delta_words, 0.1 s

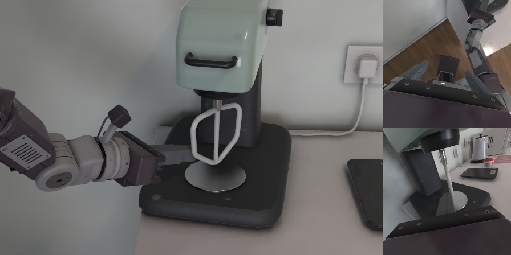R -1 540 956, 75 27 60, 62 -1 -78, 0. L -336 281 821, 0 100 0, 68 0 -73, 110. Camera 635, 0 46 89, 100 -1 0

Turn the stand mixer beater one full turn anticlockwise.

R right 19 down 3 near 14 tipaway 0 open 1 L right 1 tipaway 0
